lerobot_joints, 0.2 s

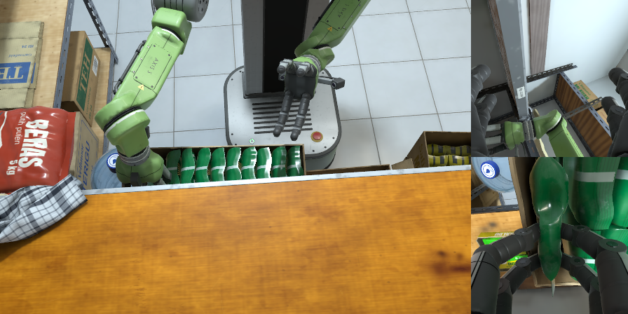R joints 20 15 30 52 150 105 40, 596 -372 244, 19 -1 -98, 6 100 0, 8, tips 18 -12 147, 18 13 146, -18 12 146, -18 -11 146. L joints -41 -9 -1 85 7 54 135, 486 -66 410, 81 -35 47, -48 7 88, 126, tips 18 71 147, 18 -71 147, -18 -70 146, -18 71 147. Torso joints 818. Camera 963 -159 1183, -43 -2 -90, 5 100 -5
{"right_j1.pos": 20.3, "right_j2.pos": 15.0, "right_j3.pos": 30.3, "right_j4.pos": 52.0, "right_j5.pos": 150.4, "right_j6.pos": 104.7, "right_j7.pos": 40.2, "right_grip.pos": 6, "right_thumb_x.pos": 18.4, "right_thumb_y.pos": -11.5, "right_thumb_z.pos": 146.6, "right_index_x.pos": 18.4, "right_index_y.pos": 12.5, "right_index_z.pos": 146.0, "right_middle_x.pos": -18.4, "right_middle_y.pos": 12.0, "right_middle_z.pos": 146.0, "right_ring_x.pos": -18.4, "right_ring_y.pos": -11.3, "right_ring_z.pos": 145.9, "left_j1.pos": -40.7, "left_j2.pos": -9.1, "left_j3.pos": -1.0, "left_j4.pos": 85.2, "left_j5.pos": 6.9, "left_j6.pos": 53.6, "left_j7.pos": 135.4, "left_grip.pos": 100, "left_thumb_x.pos": 18.4, "left_thumb_y.pos": 70.7, "left_thumb_z.pos": 146.7, "left_index_x.pos": 18.4, "left_index_y.pos": -70.9, "left_index_z.pos": 146.7, "left_middle_x.pos": -18.4, "left_middle_y.pos": -70.1, "left_middle_z.pos": 146.4, "left_ring_x.pos": -18.4, "left_ring_y.pos": 70.6, "left_ring_z.pos": 146.7, "t1.pos": 817.7}

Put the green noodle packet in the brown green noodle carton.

{"right_j1.pos": 20.3, "right_j2.pos": 14.6, "right_j3.pos": 31.0, "right_j4.pos": 52.4, "right_j5.pos": 149.9, "right_j6.pos": 105.7, "right_j7.pos": 39.8, "right_grip.pos": 7, "right_thumb_x.pos": 18.4, "right_thumb_y.pos": -12.7, "right_thumb_z.pos": 146.5, "right_index_x.pos": 18.4, "right_index_y.pos": 14.0, "right_index_z.pos": 147.0, "right_middle_x.pos": -18.4, "right_middle_y.pos": 13.9, "right_middle_z.pos": 146.5, "right_ring_x.pos": -18.4, "right_ring_y.pos": -12.8, "right_ring_z.pos": 146.4, "left_j1.pos": -40.7, "left_j2.pos": -9.1, "left_j3.pos": -1.0, "left_j4.pos": 85.2, "left_j5.pos": 6.9, "left_j6.pos": 53.6, "left_j7.pos": 135.4, "left_grip.pos": 99, "left_thumb_x.pos": 18.4, "left_thumb_y.pos": 70.3, "left_thumb_z.pos": 146.7, "left_index_x.pos": 18.4, "left_index_y.pos": -70.8, "left_index_z.pos": 146.8, "left_middle_x.pos": -18.4, "left_middle_y.pos": -70.2, "left_middle_z.pos": 146.3, "left_ring_x.pos": -18.4, "left_ring_y.pos": 71.1, "left_ring_z.pos": 145.9, "t1.pos": 817.7}
